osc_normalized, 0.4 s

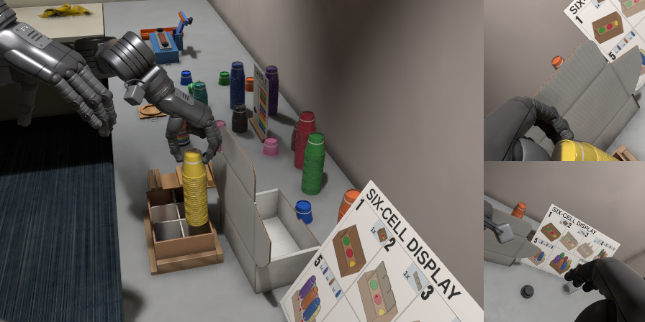R 464 -186 439, 0 0 -100, 100 0 0, 96, tips 15 -12 123, 21 106 124, 4 106 125, -13 107 122, -28 104 102. L 603 29 251, 0 0 -100, -100 -10 0, 34, tips 15 -20 124, 23 -69 125, 6 -69 125, -10 -43 56, -22 -41 51. Base. Camera 729 -765 745, -3 84 -54, 100 4 0

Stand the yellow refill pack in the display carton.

[0.000, 0.000, 0.000, 0.000, 0.000, 0.000, -1.00, 0.000, 0.000, 0.000, 0.000, 0.000, 0.000, 0.000, 0.000, 0.000, 0.000, 0.000, 0.000, 0.000, 0.000, 0.000, -0.009, -0.008, -0.110, 0.008, 0.014, 0.000, 0.59, 0.000, 0.000, 0.000, 0.000, 0.000, 0.000, 0.000, 0.000, 0.000, 0.000, 0.000, 0.000, 0.000, 0.000, 0.000, 0.000, 0.000, 0.000]
